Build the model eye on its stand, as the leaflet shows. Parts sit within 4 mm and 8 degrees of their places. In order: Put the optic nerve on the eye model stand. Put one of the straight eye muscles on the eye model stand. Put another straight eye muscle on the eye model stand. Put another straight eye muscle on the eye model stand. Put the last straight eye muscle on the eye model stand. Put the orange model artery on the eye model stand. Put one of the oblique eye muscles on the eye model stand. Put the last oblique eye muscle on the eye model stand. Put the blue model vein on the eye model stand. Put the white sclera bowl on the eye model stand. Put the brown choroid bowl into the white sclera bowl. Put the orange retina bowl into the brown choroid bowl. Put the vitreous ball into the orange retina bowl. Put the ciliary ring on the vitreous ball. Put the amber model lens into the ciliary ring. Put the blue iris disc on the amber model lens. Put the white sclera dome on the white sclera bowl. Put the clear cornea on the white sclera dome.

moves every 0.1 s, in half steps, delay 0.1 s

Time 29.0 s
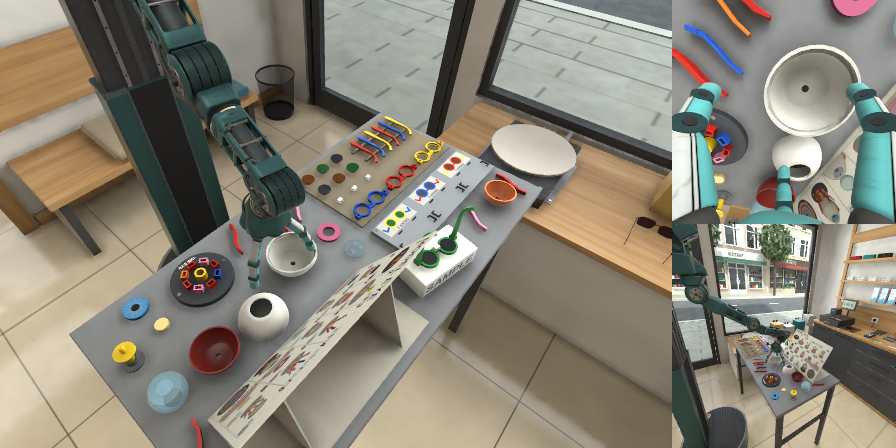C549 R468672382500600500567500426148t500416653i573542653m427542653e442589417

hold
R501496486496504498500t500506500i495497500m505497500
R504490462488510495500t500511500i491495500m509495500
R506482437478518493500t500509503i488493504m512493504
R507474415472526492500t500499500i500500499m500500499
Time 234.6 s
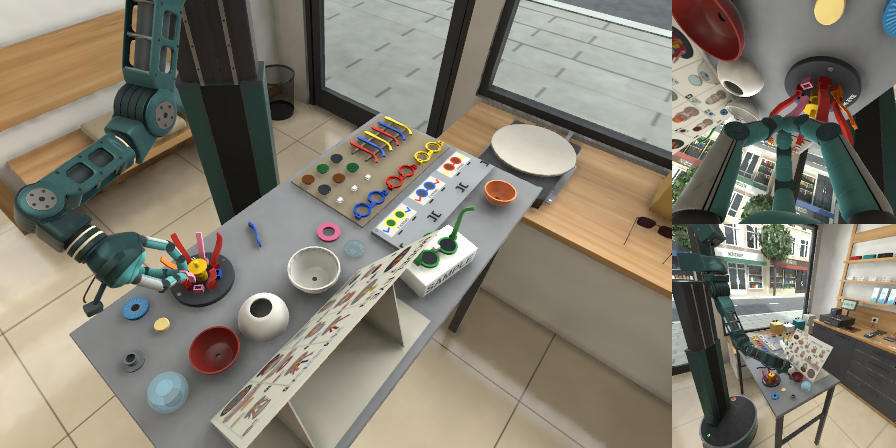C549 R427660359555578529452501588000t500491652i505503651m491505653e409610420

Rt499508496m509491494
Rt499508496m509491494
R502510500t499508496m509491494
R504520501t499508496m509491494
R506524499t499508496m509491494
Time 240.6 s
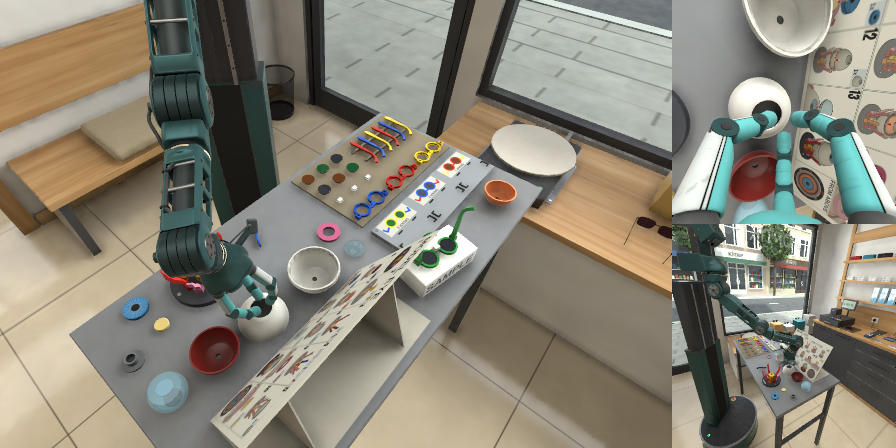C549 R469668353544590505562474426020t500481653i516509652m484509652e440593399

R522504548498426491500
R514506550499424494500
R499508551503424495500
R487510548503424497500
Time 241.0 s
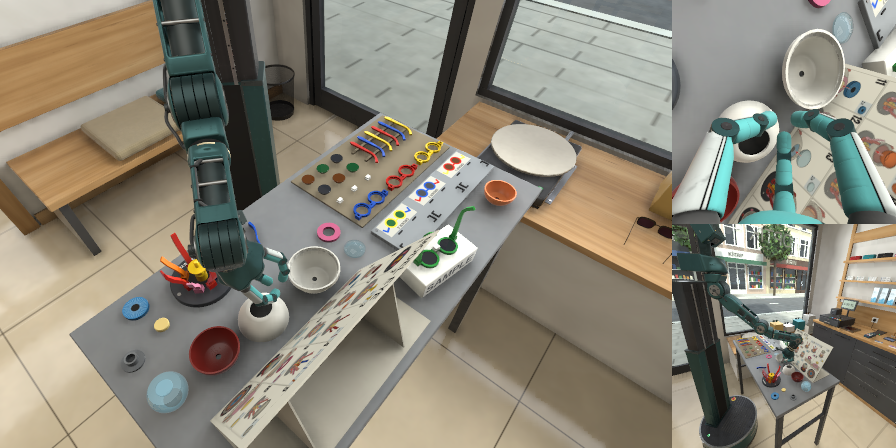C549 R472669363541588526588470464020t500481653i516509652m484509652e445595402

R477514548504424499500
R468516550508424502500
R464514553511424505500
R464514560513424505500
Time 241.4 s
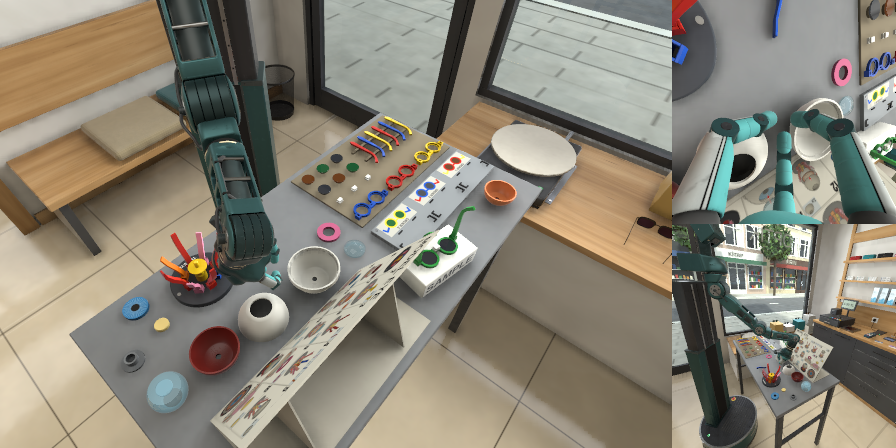C549 R465672376515585550593470522020t500481653i516509652m484509652e447601409

R469514567517426506500
R474516574521430509500
R481516576523436509500
R487518571523446507500
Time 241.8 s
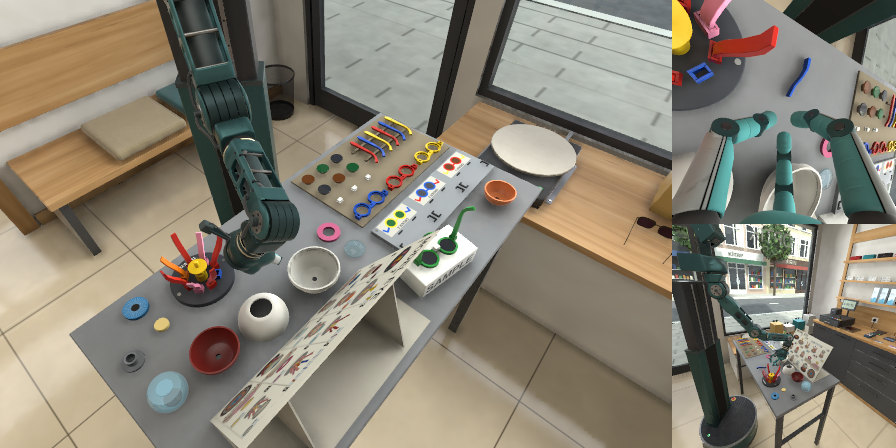C549 R458675389485578560576470558020t500481653i516509652m484509652e449609422

R492522556519460506500
R495526540513472505500
R497518522508486502500
R498508508502496500500
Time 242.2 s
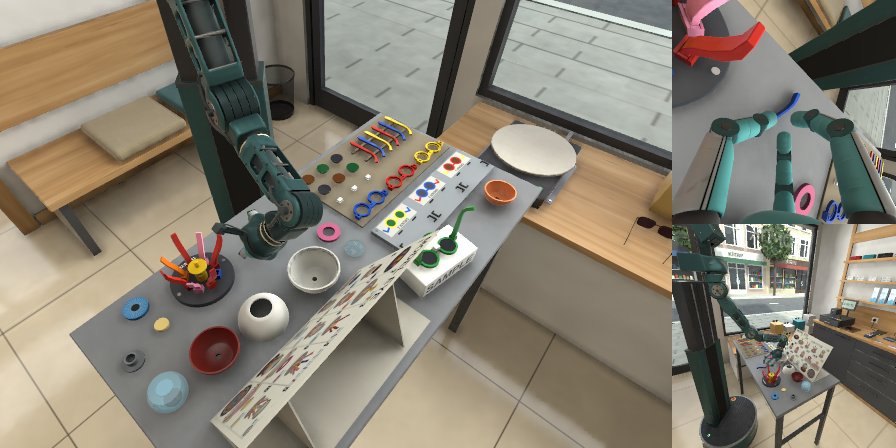C549 R456680400464569563558464573020t500481653i516509652m484509652e450612427

hold
hold
R500506500
R500514500
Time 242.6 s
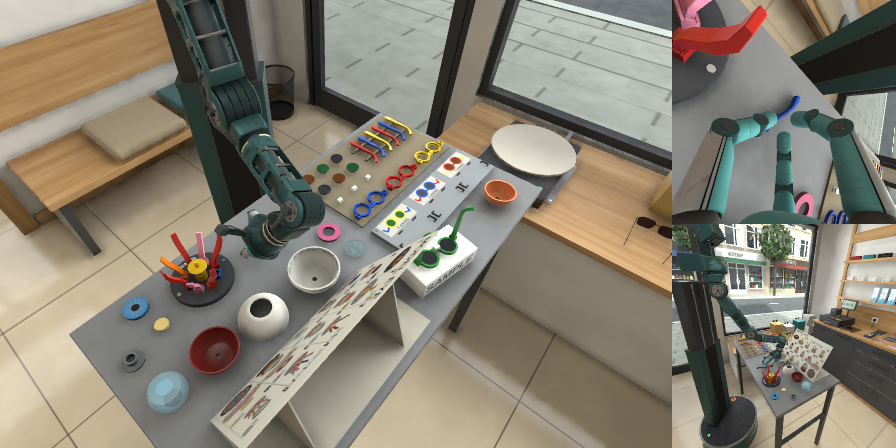C549 R456681400464570562558464573020t500481653i516509652m484509652e450612427

R500520500
R500520500
R500518500
R500514500
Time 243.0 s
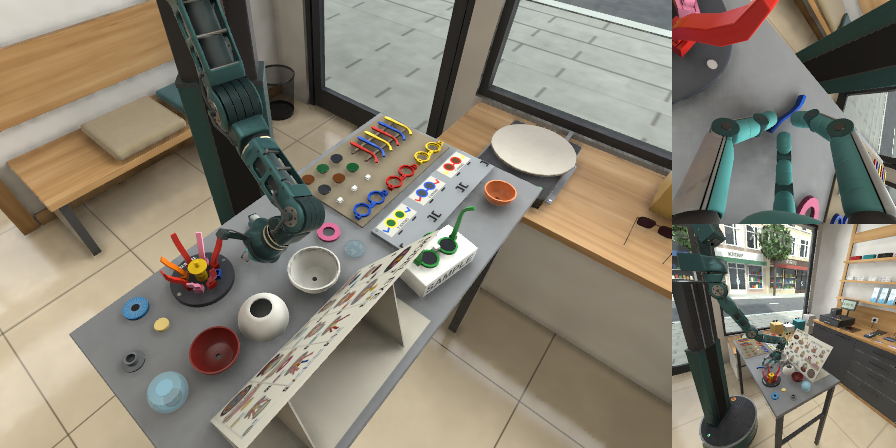C549 R456685400465569563558464573020t500481653i516509652m484509652e452610426

R500508500
R500508500
hold
hold
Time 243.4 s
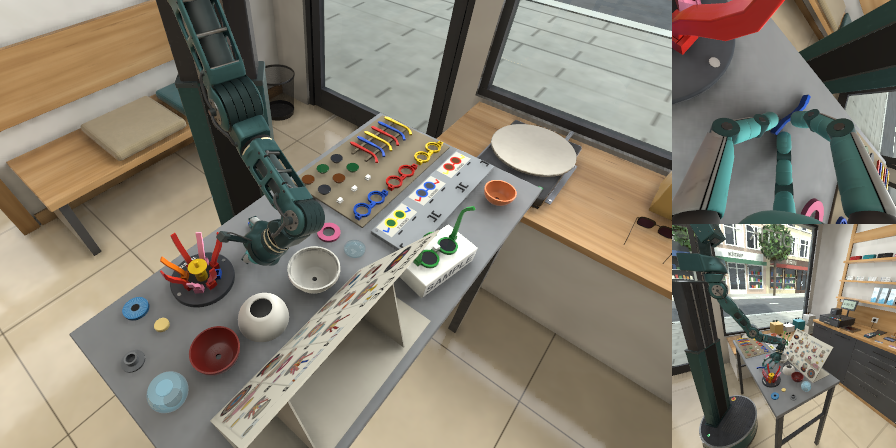C549 R456685400464569562559465573018t500484652i516509652m485509652e452609425

Rt500501501i498499500m502499500
Rt500503501i496498500m504498500
Rt500503501
Rt500504501i496498500m503498501
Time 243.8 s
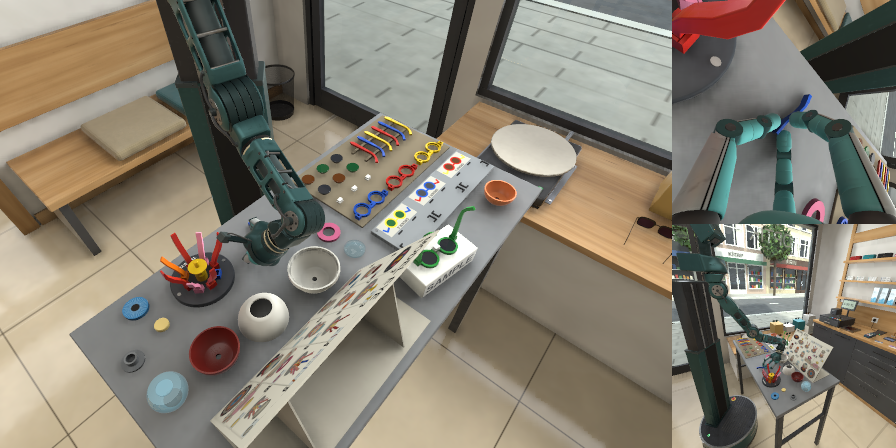C549 R456686400464570562559465573010t500488652i512507652m488507652e452609425

Rt500504500i496498500m504498500
Rt500504500i496497500m504498500
Rt500499500i495497500m499500500
Ri495497500
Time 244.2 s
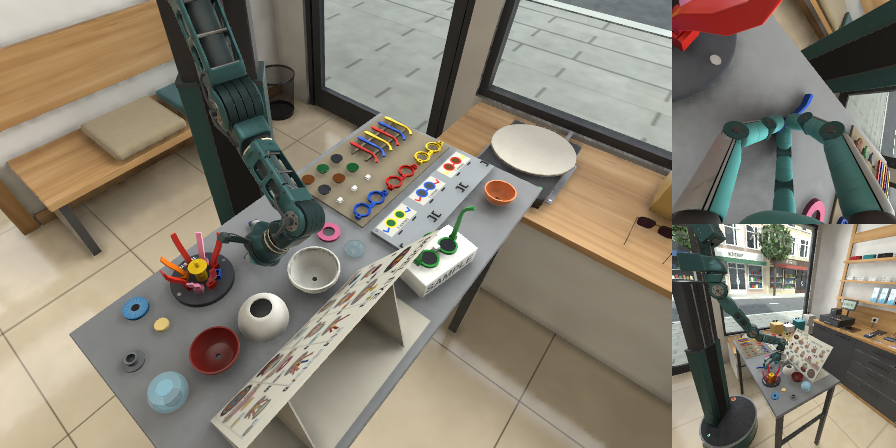C549 R456686400465570562558464573004t500491652i508505653m490506652e452609425

Rt500501500i497498500m501499500
R500502502t500504499i495497497m506497498
Rt500506498i493496495m509495496
R500494502t500506497
R500484502t500506497i492495495
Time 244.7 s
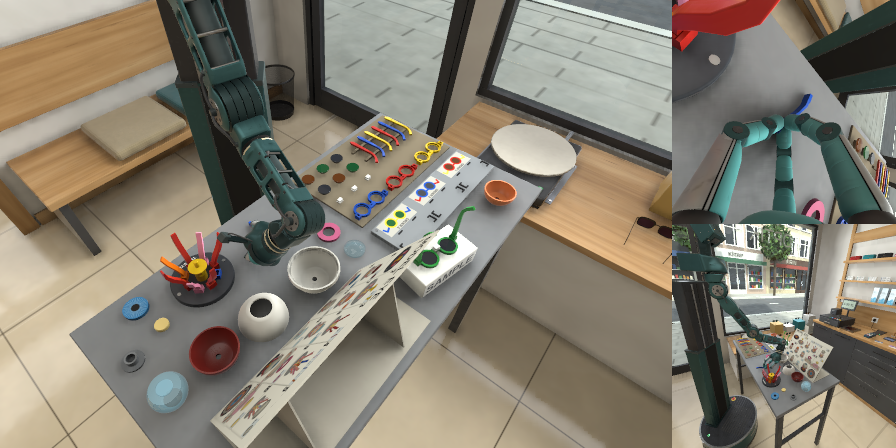C549 R456685400465570563558464573001t500491652i506503652m491505653e452610425

R500472500t500507496m509495494
R500466500t500506497i496498498m508495496
R498476502i498499499
Rm508495496
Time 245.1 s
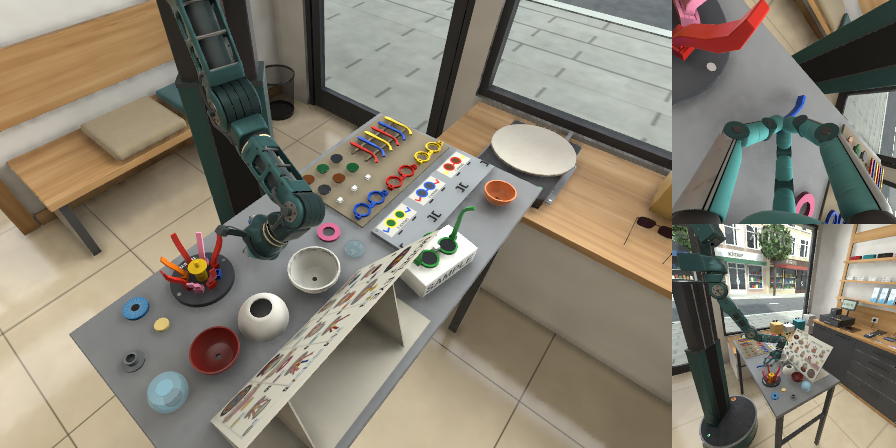C549 R456680401465570562558464573000t500492652i504502651m491505653e450612428

Rm508495495
hold
R506498499502502500500
R526490502505510497500
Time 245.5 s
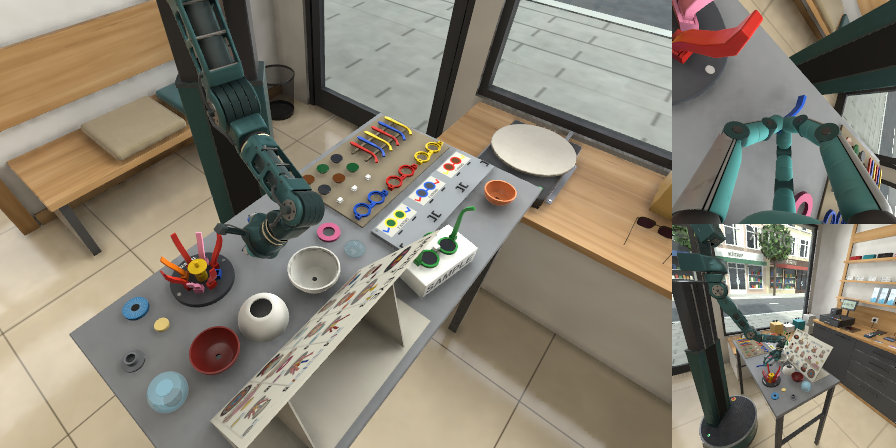C549 R457679401466569564559464572000t500491652i504503651m491505652e450612427

R552482505508522493500t500507496i499499499m508494495
R580474509510536490500m508494495
R601468514511546488500m508493494
R612470521507554485500m508493494
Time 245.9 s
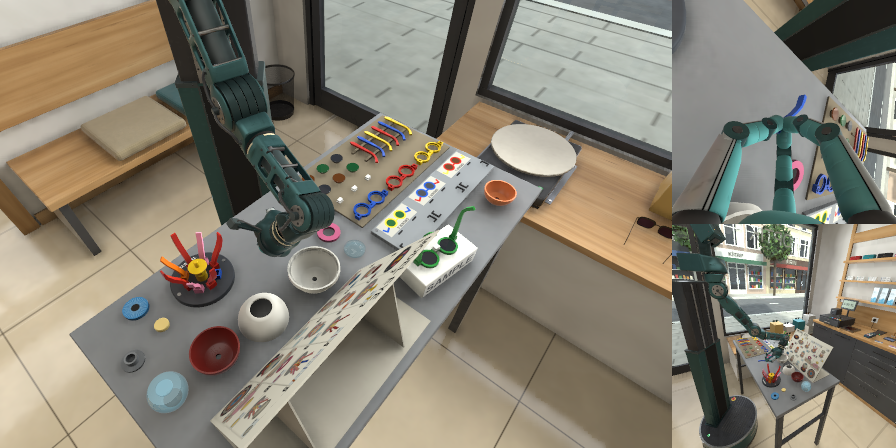C549 R476673404490566574573454550000t500492652i505503651m491505652e457605420

R617480526503558484500t500508496i498498499m509493494
R617492534500564482500t500509495i497498498m510492493
R616500540500570484500i496497498m511491493
R614502548503574488500i497497498m511491493
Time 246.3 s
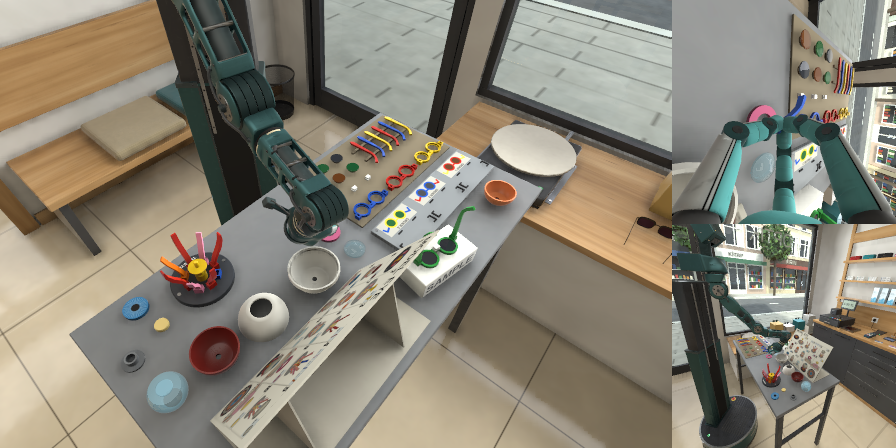C549 R499672410528565571582446517000t500492652i505503651m491505652e458605421

R613498555508576493500m511491492
R607494562515576505500m511491492
R598488567523574515500m511491492
R583484569527570524500m510491493
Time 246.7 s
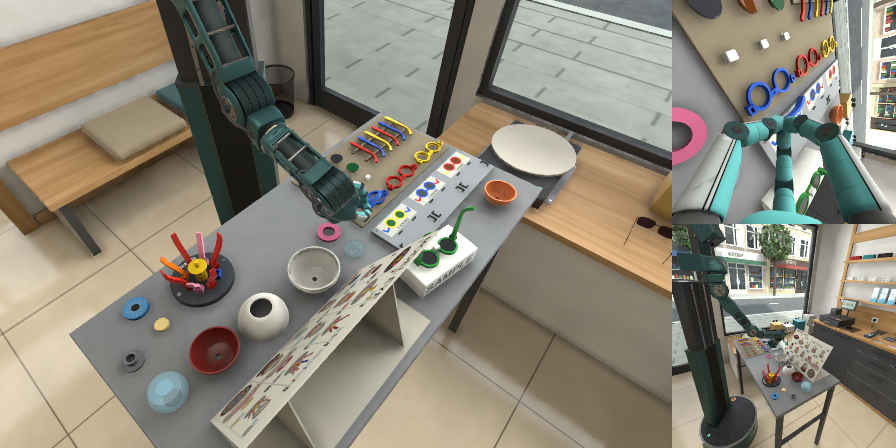C549 R526670424561562549579453460000t500492652i504503651m492505652e457610431

R569482570526566530500m510491493
R549478564522558529500m510491493
R531476556517548526500m510491492
R514478546514536521500m510490492
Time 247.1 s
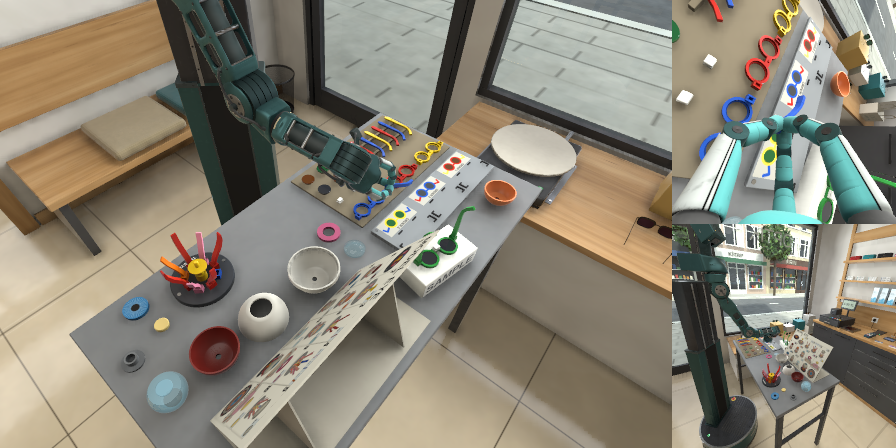C549 R535666435564568535565474429000t500492652i504503651m492505652e456614440

R506482536511524517500t499508496i498498499m509491494
R502490521506512510500i499499500m508492495
R501498506502504502500t499507497i499499500m507492495
Rt499507496m508492494
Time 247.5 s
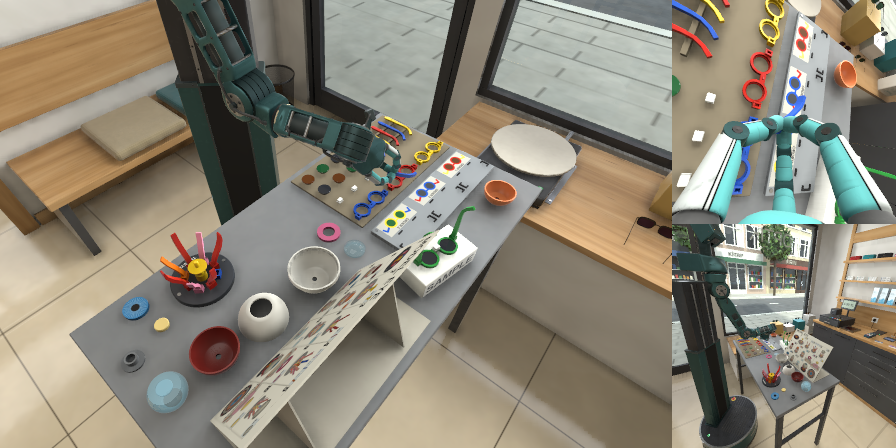C549 R536664440562572530558483421000t500492652i505503651m491505652e455616444

Ri499499499m508492494
Rm508492495
Rm508492495 B500500494
Rm508492494 B500500484
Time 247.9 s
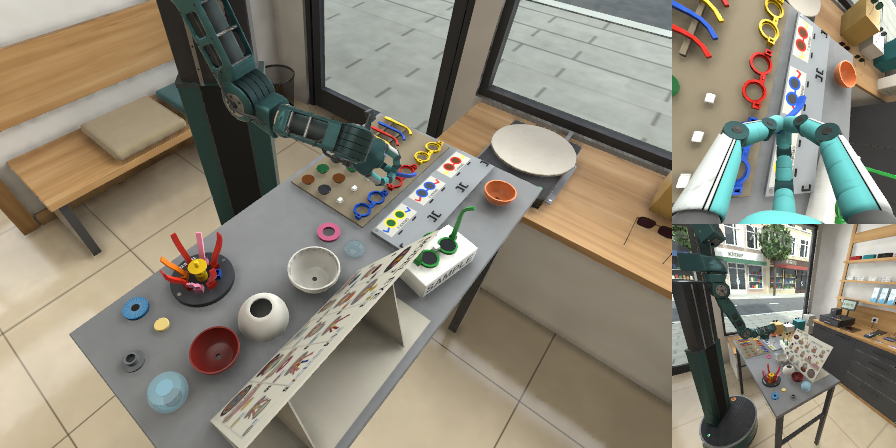C549 R535664439563572530558483420000t500492652i505503651m491505652e454616443

Rm508492494 B500500471
R498498498m508492494 B500500460
Rm508492494 B500500449
R498500498m508492495 B500500441
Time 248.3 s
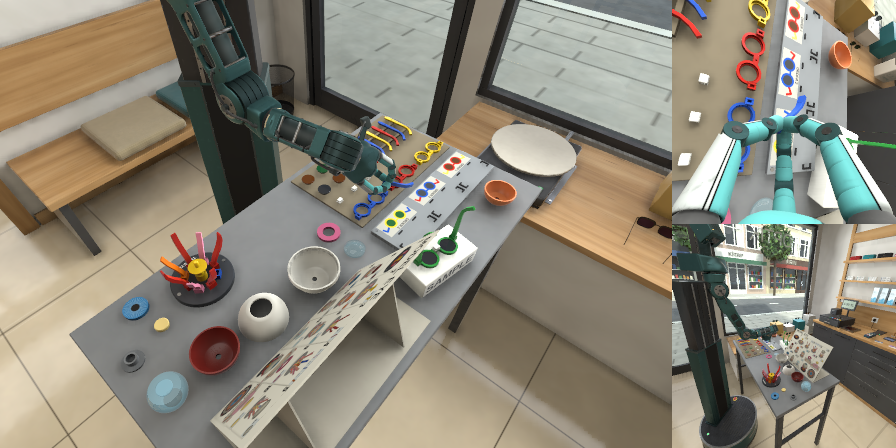C549 R530663427566572523549483414000t500492652i505503651m491505652e450616440

Rm508492495 B501500434
Rm508492495 B501500428
Rm508492494 B500500423
Rm508492494 B500500421
